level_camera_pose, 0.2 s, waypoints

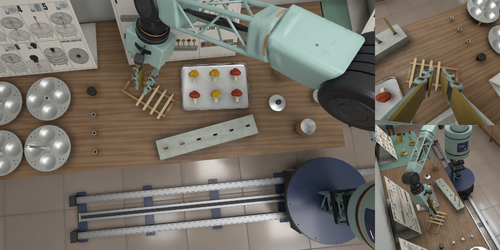R -154 876 257, -25 91 -34, -85 -3 53, 19. Base. Camera 1807, 0 99 13, 100 0 0
R461719314475591466415497553019 B500500500

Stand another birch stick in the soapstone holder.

R460725315477590464414499552019
